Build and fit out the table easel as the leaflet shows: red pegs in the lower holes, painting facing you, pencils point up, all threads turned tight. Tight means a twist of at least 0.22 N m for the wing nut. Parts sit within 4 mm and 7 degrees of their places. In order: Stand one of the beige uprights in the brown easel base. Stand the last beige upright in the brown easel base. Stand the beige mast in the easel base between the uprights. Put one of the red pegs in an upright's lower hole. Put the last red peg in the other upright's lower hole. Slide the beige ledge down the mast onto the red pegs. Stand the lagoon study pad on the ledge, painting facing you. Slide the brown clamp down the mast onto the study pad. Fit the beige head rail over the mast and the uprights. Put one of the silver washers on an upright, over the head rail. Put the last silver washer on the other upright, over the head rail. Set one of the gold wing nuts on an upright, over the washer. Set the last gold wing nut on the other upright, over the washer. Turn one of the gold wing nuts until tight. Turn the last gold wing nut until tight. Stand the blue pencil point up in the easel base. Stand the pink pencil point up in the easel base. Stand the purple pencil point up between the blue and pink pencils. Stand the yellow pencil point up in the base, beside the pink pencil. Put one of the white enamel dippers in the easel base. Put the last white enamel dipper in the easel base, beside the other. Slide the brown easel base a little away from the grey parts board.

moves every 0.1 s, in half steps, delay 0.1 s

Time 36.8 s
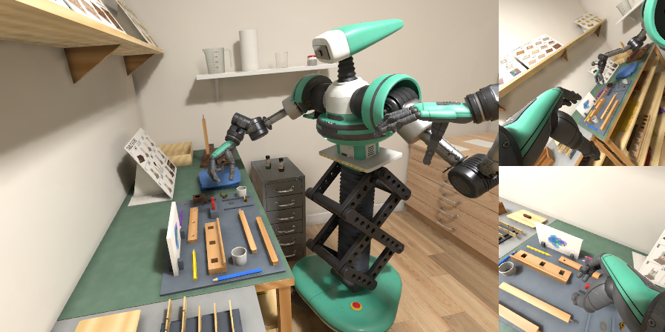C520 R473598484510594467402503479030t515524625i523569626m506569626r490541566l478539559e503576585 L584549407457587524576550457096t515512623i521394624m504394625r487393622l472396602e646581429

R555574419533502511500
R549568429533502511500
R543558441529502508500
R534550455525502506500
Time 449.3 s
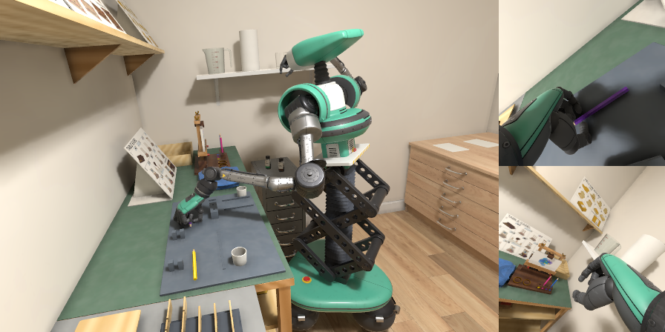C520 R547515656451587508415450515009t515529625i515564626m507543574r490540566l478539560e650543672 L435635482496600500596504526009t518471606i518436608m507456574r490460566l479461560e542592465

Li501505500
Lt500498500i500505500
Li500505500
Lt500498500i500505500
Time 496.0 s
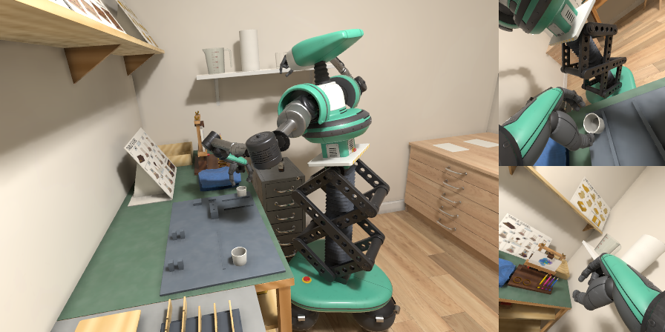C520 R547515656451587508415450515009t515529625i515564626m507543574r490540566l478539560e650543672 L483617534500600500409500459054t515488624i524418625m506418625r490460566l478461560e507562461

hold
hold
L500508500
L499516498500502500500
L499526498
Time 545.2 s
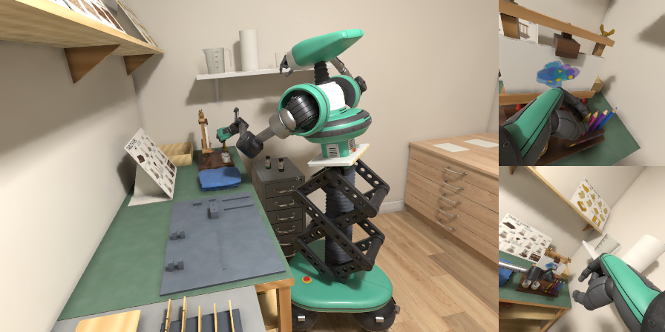C520 R547515656451587508415450515009t515529625i515564626m507543574r490540566l478539560e650543672 L454602677492557582599499511003t515463624i524444626m506446625r490460564l479461558e494584556

L500498497t501488496r500500497l500500498
L501498494501500502500l500500498
L501500494r499500497l500500498
L501500494
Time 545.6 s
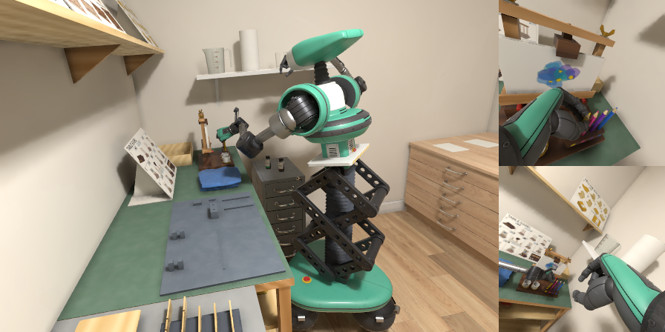C520 R547515656451587508415450515009t515529625i515564626m507543574r490540566l478539560e650543672 L454602676492557582599499511003t514463624i523444626m506445625r491460561l479461555e494584556

L501500494r500499497l500499498
L501500494
hold
L500500497r499499499l500499499
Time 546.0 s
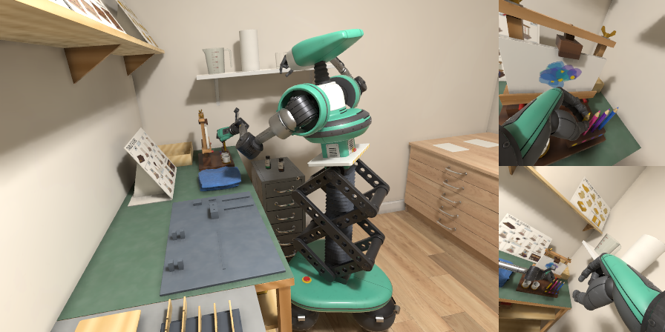C520 R547515656451587508415450515009t515529625i515564626m507543574r490540566l478539560e650543672 L455602675491557582599500511002t514462624i523444626m506445625r490459557l479460553e494585555

hold
hold
Lt502489497r500499499l500499499
hold
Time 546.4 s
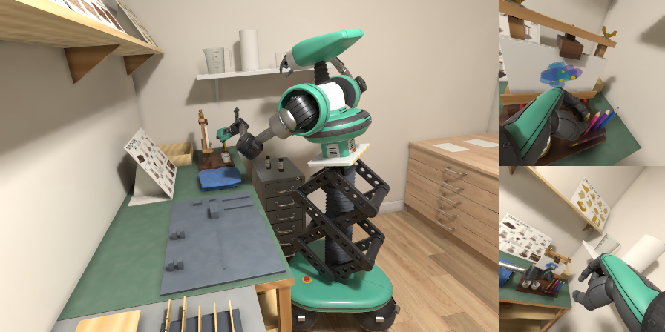C520 R547515656451587508415450515009t515529625i515564626m507543574r490540566l478539560e650543672 L455602675491557582599500511002t514462624i523444626m506445625r490458557l478459552e494585554

Lt501492497i499505498m500504498
Lt500497499i500502499m500501499
Lt500501500i500499500m500499500r500501501l500501501
Lt500501500m500498500
Lt500502500i500498500m500498500
Lt500502500i500498500m500497500
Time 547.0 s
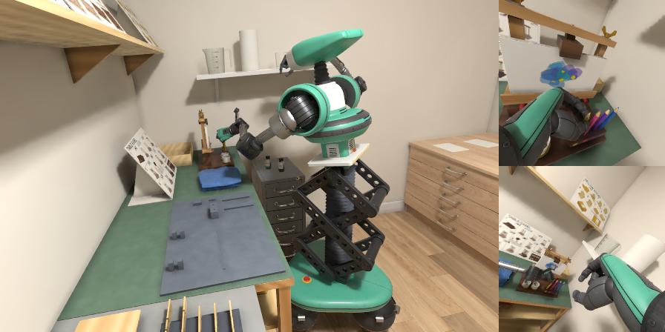C520 R547515656451587508415450515009t515529625i515564626m507543574r490540566l478539560e650543672 L455602675491557582599500511006t514464624i524442626m506444625r490459557l478459552e494585554

Lt500505500i500494500m500493500r500500501l501500501
Lt501507500i500492500m500491500r500501504l501501504
Lr500501503
Lr500501506l500500503
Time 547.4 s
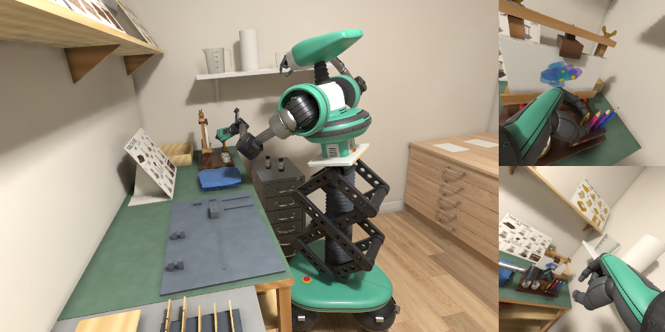C520 R547515656451587508415450515009t515529625i515564626m507543574r490540566l478539560e650543672 L455602675491557582599500511019t515470624i524435626m507436625r490459560l478460554e494585554

Li500500499l500500503
Lr500500504l500500502
hold
L501492494r500500502l500500501
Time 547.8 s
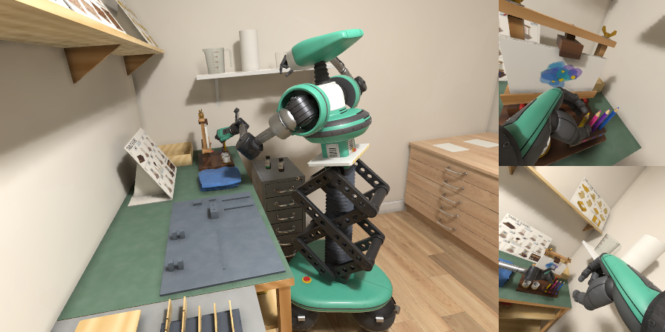C520 R547515656451587508415450515009t515529625i515564626m507543574r490540566l478539560e650543672 L455602675491557582599500511022t515472624i524435625m507434625r490460565l478460558e494585554

L503484488501500502500
L504474479
L506466471l501501501
L509454466
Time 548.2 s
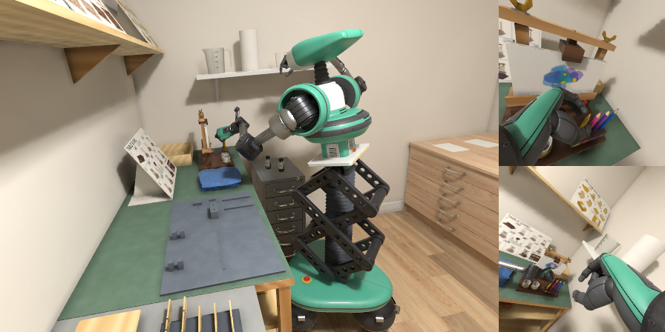C520 R547515656451587508415450515009t515529625i515564626m507543574r490540566l478539560e650543672 L455598672491556582599501511022t515472624i524435625m507434625r490460566l478460559e492586551

L517448462e480494470
L525446464
L534446465
L540450467
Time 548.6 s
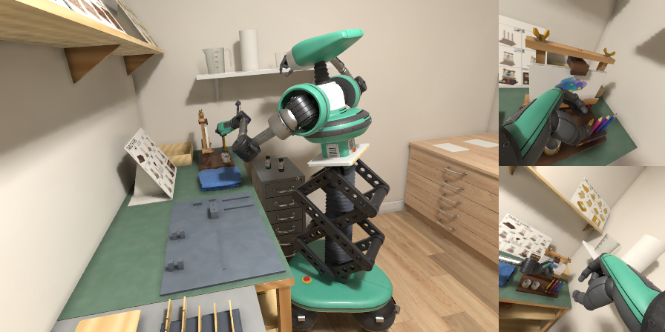C520 R547515656451587508415450515009t515529625i515564626m507543574r490540566l478539560e650543672 L458589666491556582599501511022t515472624i524435625m507434625r490460566l479461559e490585546

L546454468
L547456470
L547456470e492494493
L544460475
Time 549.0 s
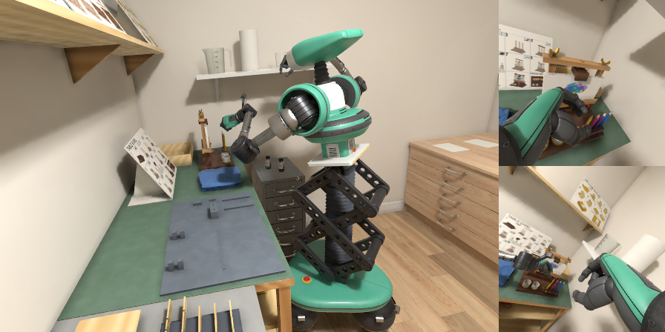C520 R547515656451587508415450515009t515529625i515564626m507543574r490540566l478539560e650543672 L468579658491556582599501511022t515472624i524435625m507434625r490460566l479461559e488585543

L539466479
L530474483
L520482487
L511490494
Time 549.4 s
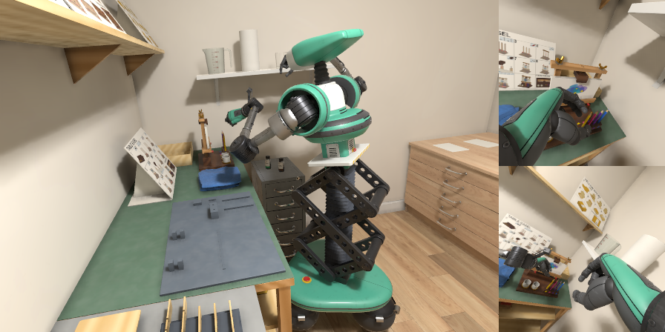C520 R547515656451587508415450515009t515529625i515564626m507543574r490540566l478539560e650543672 L475573654491556582599501511022t515472624i524435625m507434625r490460566l479461559e488585543

hold
hold
hold
hold
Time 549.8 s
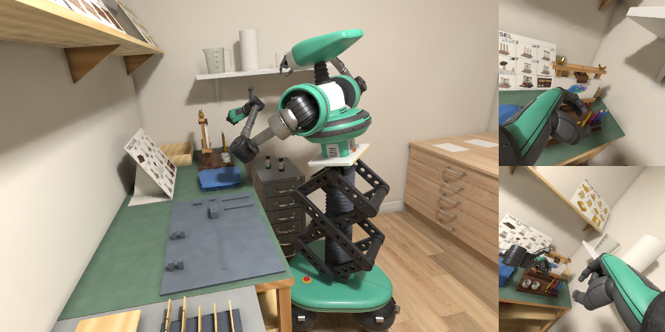C520 R547515656451587508415450515009t515529625i515564626m507543574r490540566l478539560e650543672 L476572654491556582599501511022t515472624i524435625m507434625r490460566l479461559e488585543

hold
hold
hold
hold
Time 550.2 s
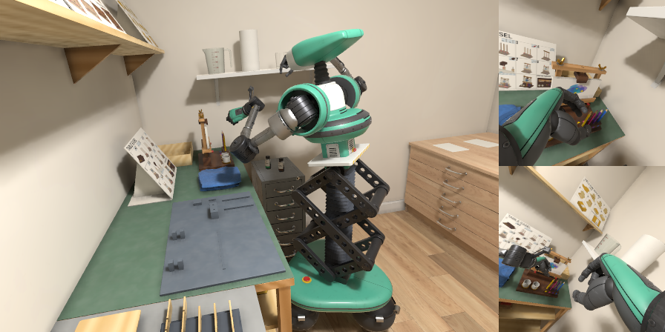C520 R547515656451587508415450515009t515529625i515564626m507543574r490540566l478539560e650543672 L476572654491556582599501510022t515472624i524435625m507434625r490460566l479461559e488585543

hold
hold
hold
hold
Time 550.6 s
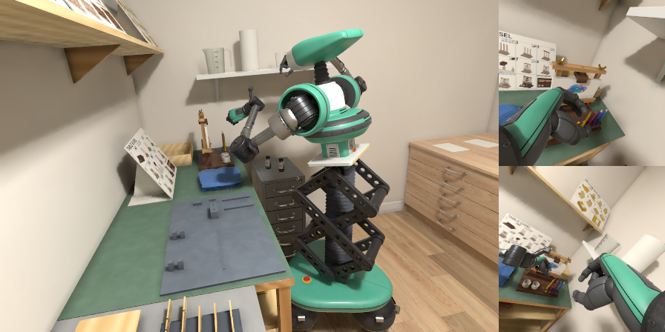C520 R547515656451587508415450515009t515529625i515564626m507543574r490540566l478539560e650543672 L476572654491556582599501510022t515472624i524435625m507434625r490460566l479461559e488585543

done
